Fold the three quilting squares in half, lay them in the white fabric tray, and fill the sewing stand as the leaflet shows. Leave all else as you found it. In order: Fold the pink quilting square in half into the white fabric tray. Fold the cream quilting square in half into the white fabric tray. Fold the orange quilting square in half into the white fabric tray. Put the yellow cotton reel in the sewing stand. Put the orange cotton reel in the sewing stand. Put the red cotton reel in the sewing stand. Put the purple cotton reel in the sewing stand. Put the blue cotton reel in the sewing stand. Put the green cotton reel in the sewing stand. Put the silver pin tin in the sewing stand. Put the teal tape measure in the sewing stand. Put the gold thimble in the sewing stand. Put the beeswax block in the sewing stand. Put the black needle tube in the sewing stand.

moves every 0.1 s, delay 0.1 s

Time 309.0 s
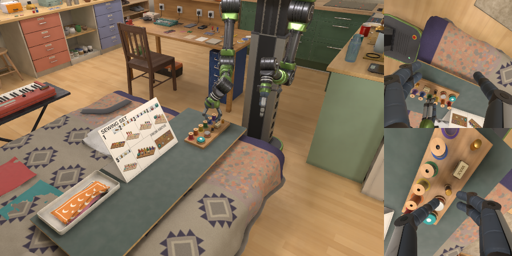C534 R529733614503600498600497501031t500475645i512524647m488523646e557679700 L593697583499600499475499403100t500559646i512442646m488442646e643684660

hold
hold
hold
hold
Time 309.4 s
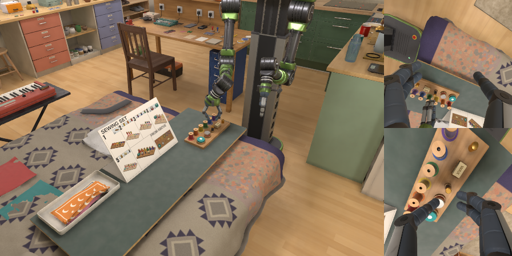C534 R529730614503600499600497501031t500475645i512524647m488523646e557679700 L593697583499600499475499403100t500559646i512442646m488442646e642684660

R499495503t500495500i500504500m500505500
R498489505500499500500t500487500i500513500m500513500
R497482509500497500500t500480500i500520500m500521500
R496477512500496500500t500475500i500525500m500525500
R494471516500494500500t500477500i500524500m500524500
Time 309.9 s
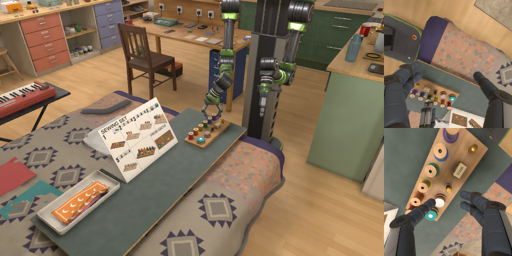C534 R528727615503600499600497502053t500464646i512534647m488534647e557679701 L593697583499600499475499403100t500559646i512442646m488442646e643684660

R492467520500493500500
R491466523500492500500
R490467526500492500500
R489469528500492501500
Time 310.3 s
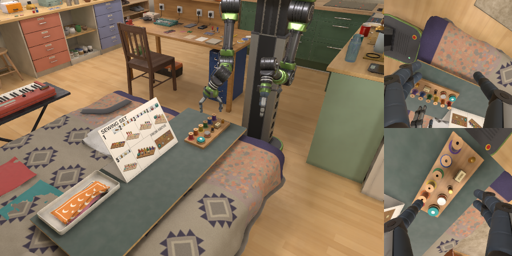C534 R526717620504600499600497509098t500442646i512557647m488557647e556681706 L593697583499600500475499403100t500559646i512442646m488442646e643684660

R488470529500492501500
R487472531501491501500
R486473533501491501500
R485475535501491502500
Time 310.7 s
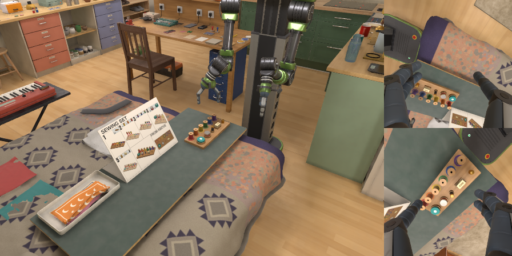C534 R522708629503600499598497518099t500441646i512558647m488558647e556683712 L593697583499600500475499403100t500559646i512442646m488442646e642684660

R485477536500491502500
R485480534501491502500
R486484531501492502500
R489488525501494501500
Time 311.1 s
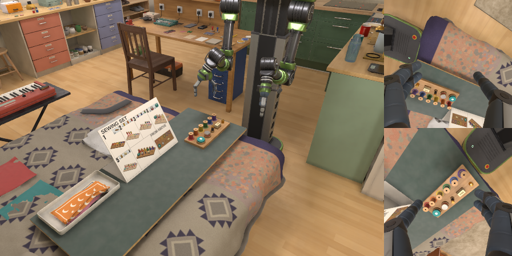C534 R517700640501600499596499529099t500441646i512558647m488558647e556684719 L593697583499600500475499403100t500559646i512442646m488442646e642684660

R492492519500496501500
R495495512500497501500
hold
hold
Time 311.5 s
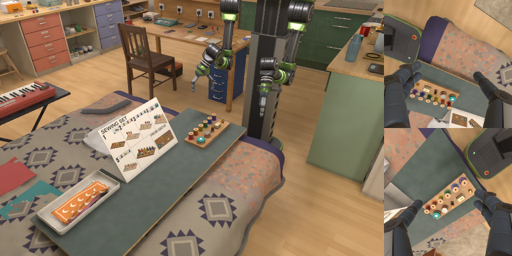C534 R514697647500600500594500534099t500441646i512558647m488558647e557685723 L593697583499600499475499403100t500559646i512442646m488442646e642684660

hold
hold
hold
hold
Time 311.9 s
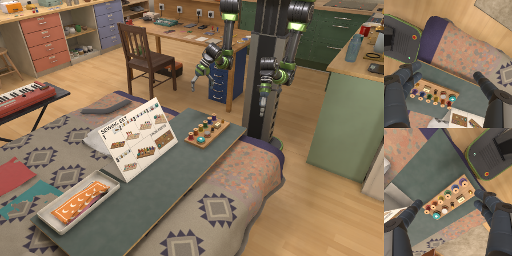C534 R514697648500600500594500535099t500441646i512558647m488558647e557685723 L593697583499600499475499403100t500559646i512442646m488442646e642684660

R501500500
hold
hold
hold
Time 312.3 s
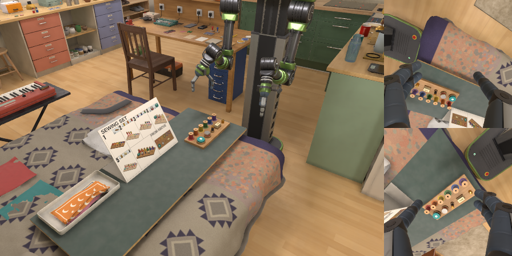C534 R514697647500600500594500535099t500441646i512558647m488558647e557685723 L593697583499600499475499403100t500559646i512442646m488442646e642684660

R501499501
done
